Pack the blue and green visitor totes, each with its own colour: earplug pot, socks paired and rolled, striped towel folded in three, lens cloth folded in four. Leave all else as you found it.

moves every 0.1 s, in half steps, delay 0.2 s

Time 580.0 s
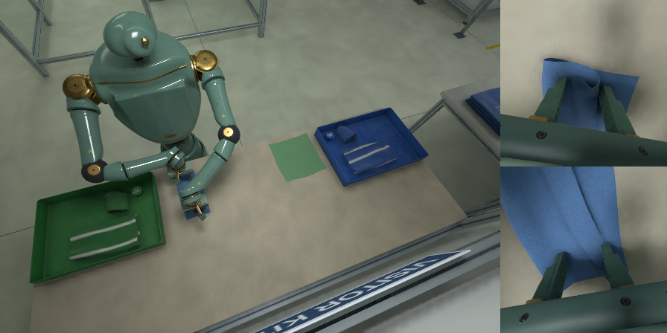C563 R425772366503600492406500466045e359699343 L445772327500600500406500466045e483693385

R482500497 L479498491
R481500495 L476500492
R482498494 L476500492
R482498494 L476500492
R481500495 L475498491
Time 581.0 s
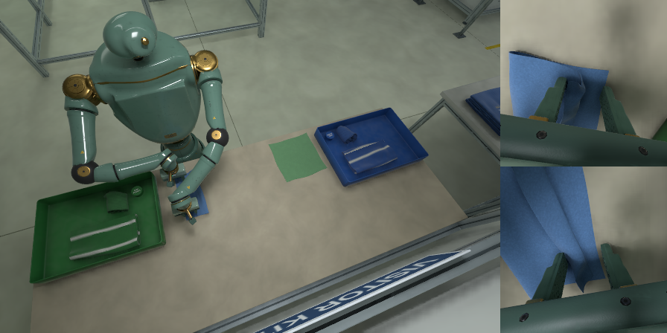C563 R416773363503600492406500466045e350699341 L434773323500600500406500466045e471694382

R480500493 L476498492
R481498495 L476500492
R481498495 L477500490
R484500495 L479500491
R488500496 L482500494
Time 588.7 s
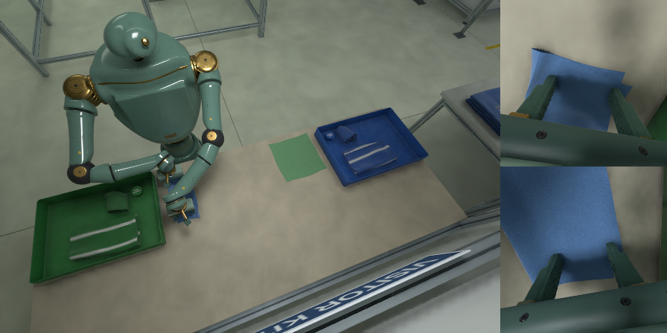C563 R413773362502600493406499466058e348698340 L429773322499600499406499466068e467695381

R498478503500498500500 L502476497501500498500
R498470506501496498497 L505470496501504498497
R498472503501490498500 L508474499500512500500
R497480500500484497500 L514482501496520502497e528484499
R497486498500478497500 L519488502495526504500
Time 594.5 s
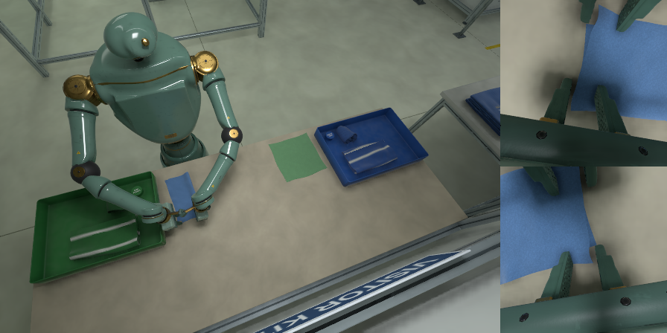C563 R424773315523597511535503406031e350699341 L444773321475597494466497594031e486701389

R513486503 L508484506
R518494503 L512490507
R519500505 L512496507
R518506503 L512500507
R512510504 L507502508
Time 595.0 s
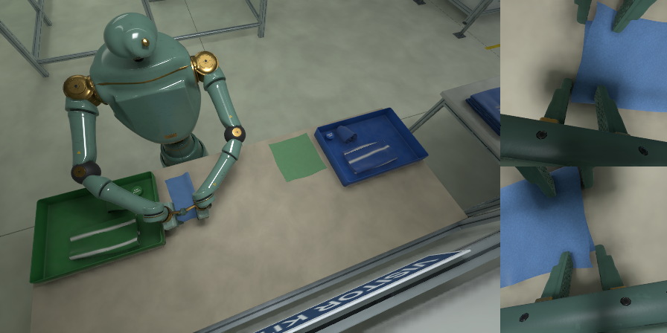C563 R427771315523597511534503406031e351698340 L446770322475597494466497594031e489700390

R506514502 L502504504
R502514501 L502508501
R500510500 L500512500
L500512500
L500512500
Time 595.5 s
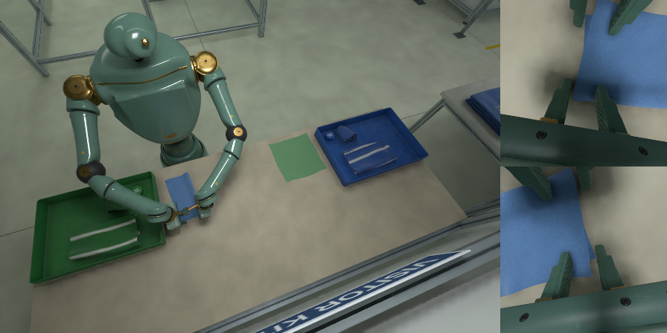C563 R429773316523597511535503406031e355699342 L447771323475597494466497594031e491701391

L500510500
hold
hold
R499508502500500500495 L499506502498500499495
R499508504 L499506504
R498508506497500500495 L498506506500500500496
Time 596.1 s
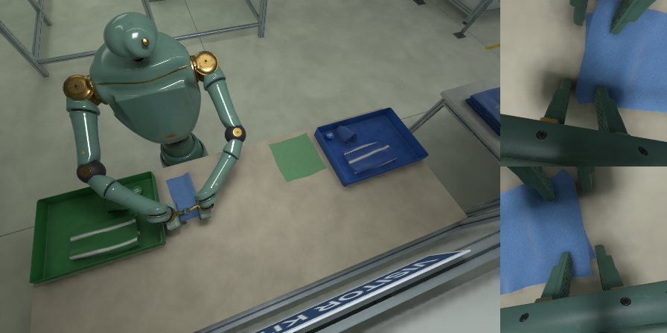C563 R429773316523597512535503406031e355699342 L447773323475597494466497594031e490702391

R498508506497500500495 L498506506500500500500
R498508506498500499495 L498506506500500500495
R496508505500502500495 L500506507
R495508506500500500495 L500506507498500499495
R497508508500500500495 L500506507
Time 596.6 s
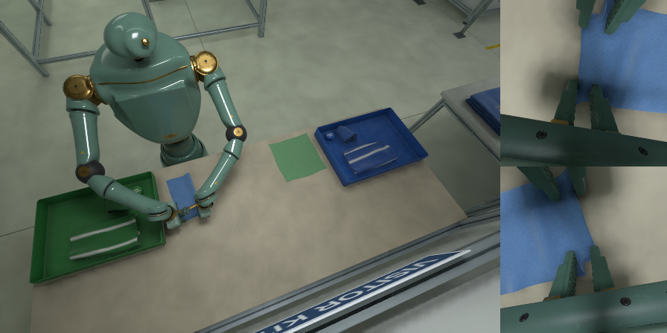C563 R429773317524597511535502406019e354699341 L446773324475597493466498594017e491702391

R497508508500500500496 L500506507500500500497
R497508508499500502497 L498506506500500500496
L498506506500500500497
R495508506500500500497 L498508509
R495508506 L498508509501500498497
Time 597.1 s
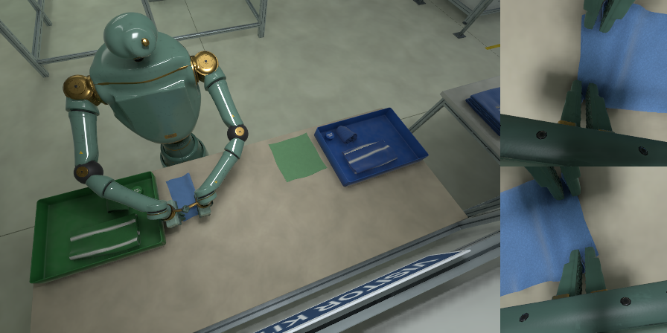C563 R429773318524597510534501406006e352700341 L446773325475596492466499594008e492702392

R495508506
R496508505
R496508505499500502497
hold
L501508506500500500504
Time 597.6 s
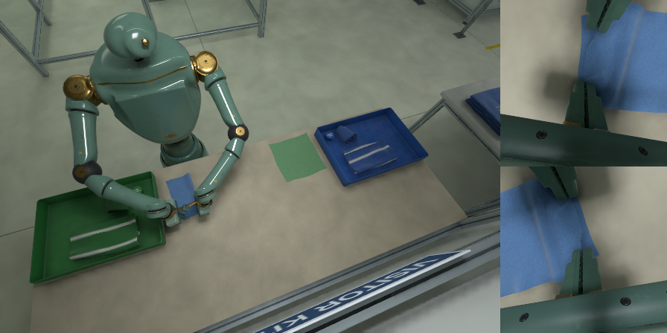C563 R428773319524596510534501406002e351700341 L446773326475597492466499594001e493702393

R497508500502500501504
hold
hold
R497506500500500500514 L502506501
R498502499 L502504501500502503500
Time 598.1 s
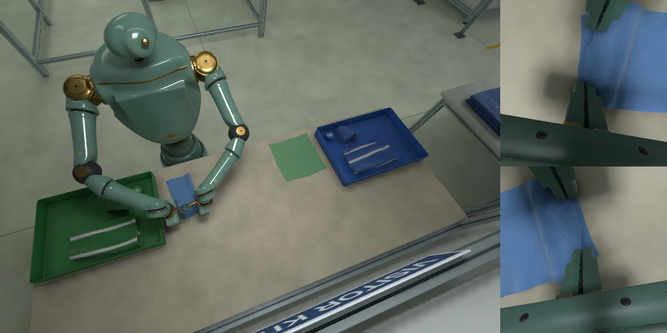C563 R428773319524597509534501406002e351700341 L445773327475596491466500594002e493702393

R500500497 L502502501499500504500
R502496494500500503506 L502500501496500505500
R502492494499500504500 L503498500495500506500
R502490497497500508504 L502498497495500509500
R502490497494500511500 L501498496495500514500
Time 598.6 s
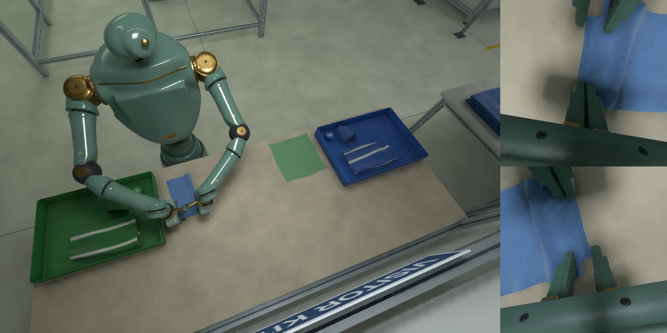C563 R428773318524597510534501406022e352699341 L446773327473596491466500594002e494703394

R504488495493500515504 L502498494495500514500
R504488498494500518500 L503498492495500514500
R502488497494500518500 L503498492495500514500
R502490497493500515500 L502498494495500514500
R502492497494500511500 L504498495496498512500
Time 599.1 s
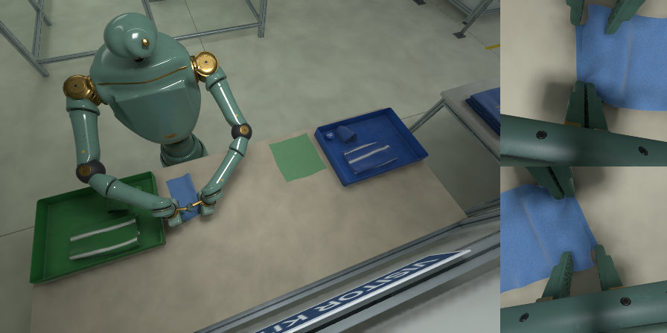C563 R429770317513599506534501406030e357696341 L446772325463592487466500594002e496705397

R501494498497500508500
R500498500498500503505 L500500500499500502500
hold
R499500502500500500497
hold
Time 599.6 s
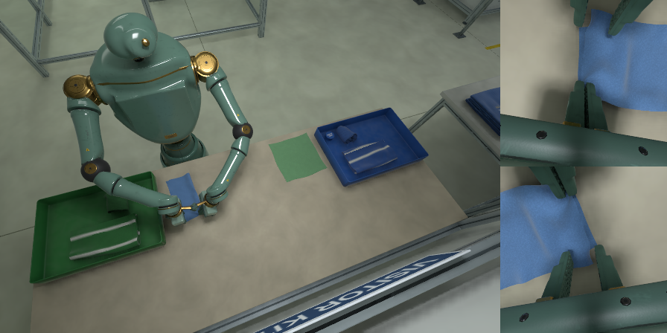C563 R430768316505600501534500406035e362694341 L447772324456588484466500594002e497706398

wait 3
R499500502
L499502502
hold
R499500502
hold
hold
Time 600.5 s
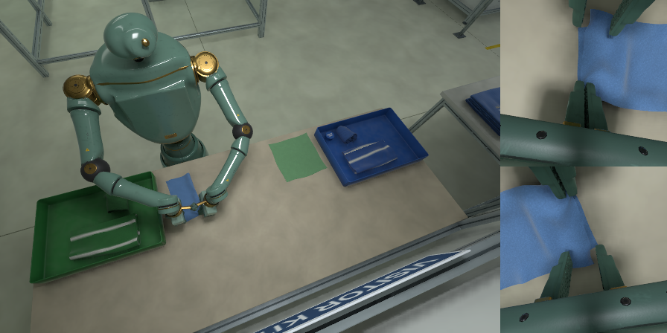C563 R429768317505600502534500406032e362694341 L447772324456588484466500594002e497707398

R502502501500500500503 L499500502499500504500
R505504504502500501496 L500500500497500508500
R508506506 L500500500496500512500
R508506509500500503500 L500498500495500514500
R507508508 L500498500496500512500
R505510504 L500498500495500509500
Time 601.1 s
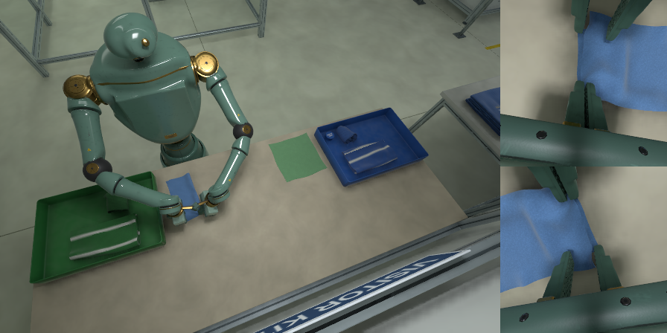C563 R430770317504600502534501406028e363694342 L447772324451585483466500594002e498708400

R503514502 L500500500
R502516501500500500503
R500514500
R499512502500500500495
hold
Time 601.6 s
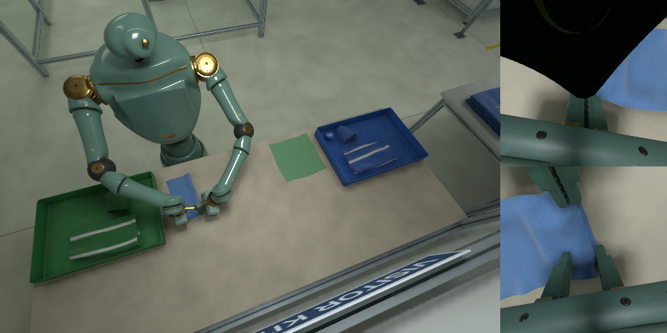C563 R431773318503600502534501406031e366696343 L447772324446582481466500594002e499710402

hold
hold
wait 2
R499506502500500500495
hold
hold
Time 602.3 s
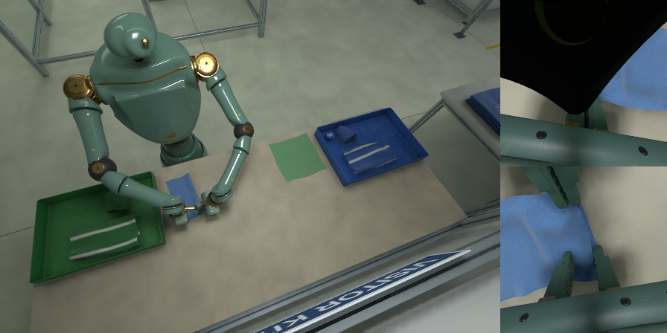C563 R431773318503600502534501406024e366697343 L447772324446582481466500594002e499710402

hold
R499506502500500500496
hold
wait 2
R497506500501500498495
hold
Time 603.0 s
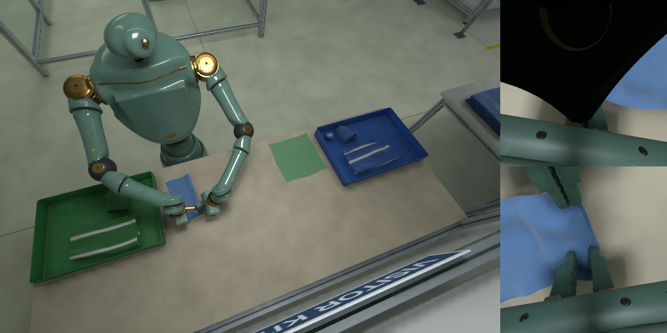C563 R432773318502600502534501406018e366696343 L447772324446582481466500594002e499710402

hold
hold
R500506500500500500496
hold
hold
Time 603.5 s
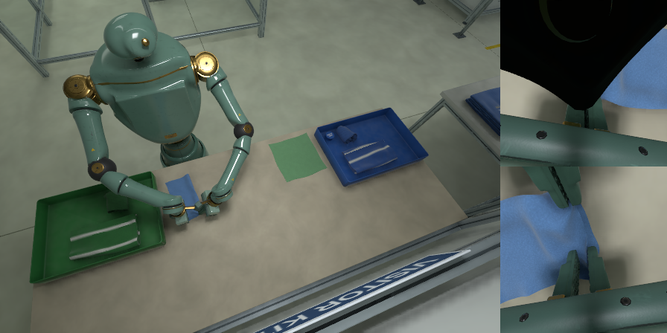C563 R431773318503600502534501406013e366697343 L447772324446582481466500594002e499710402

hold
R497506500500500500497
hold
R497506500500500500505
hold
